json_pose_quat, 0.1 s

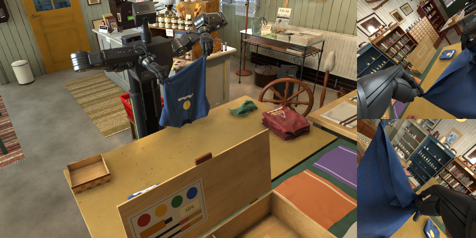R 423 -98 331, 28 8 -96, 92 28 29, 0, tips 18 60 93, 17 72 108, 5 28 99, -11 57 103, -23 58 91. L 445 154 426, 23 -11 -97, -87 42 -25, 0, tips 10 -41 103, 18 -38 104, 3 -44 106, -11 -38 102, -23 -40 92. Base. Camera 1600 -670 888, -75 41 -52, 52 85 -8
{"right": {"position": [0.423, -0.098, 0.331], "rotation": [0.089, 0.590, 0.794, 0.119], "gripper": 0.000, "thumb": [0.018, 0.060, 0.093], "index": [0.017, 0.072, 0.108], "middle": [0.005, 0.028, 0.099], "ring": [-0.011, 0.057, 0.103], "little": [-0.023, 0.058, 0.091]}, "left": {"position": [0.445, 0.154, 0.426], "rotation": [0.067, -0.526, 0.841, -0.107], "gripper": 0.000, "thumb": [0.010, -0.041, 0.103], "index": [0.018, -0.038, 0.104], "middle": [0.003, -0.044, 0.106], "ring": [-0.011, -0.038, 0.102], "little": [-0.023, -0.040, 0.092]}, "base": [0.000, 0.000, 0.000]}

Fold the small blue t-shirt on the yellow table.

{"right": {"position": [0.430, -0.099, 0.311], "thumb": [0.018, 0.070, 0.085], "index": [0.017, 0.060, 0.108], "middle": [0.005, 0.027, 0.099], "ring": [-0.010, 0.057, 0.102]}, "left": {"position": [0.452, 0.155, 0.406], "rotation": [0.068, -0.525, 0.841, -0.107], "thumb": [0.019, -0.074, 0.078], "index": [0.015, -0.019, 0.092], "middle": [0.004, -0.029, 0.098], "ring": [-0.010, -0.039, 0.102]}}
